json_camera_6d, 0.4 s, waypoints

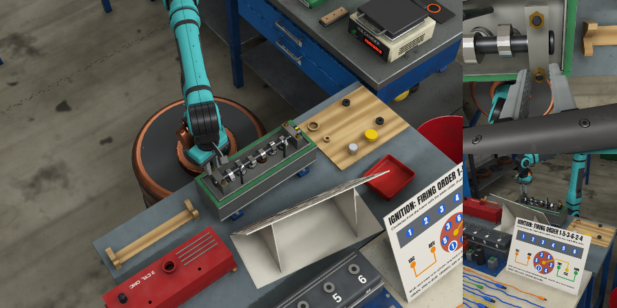R -57 39 1691, 7 58 81, -70 61 -38, 23. Camera 1553, -7 -58 -81
{"arm": {"position": [-0.057, 0.039, 1.691], "rotation": [0.714, 0.537, -0.449, -0.697, 0.609, -0.379], "gripper": 0.023}}

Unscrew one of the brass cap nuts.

{"arm": {"position": [-0.057, 0.038, 1.691], "rotation": [0.648, 0.591, -0.480, -0.759, 0.558, -0.336], "gripper": 0.000}}
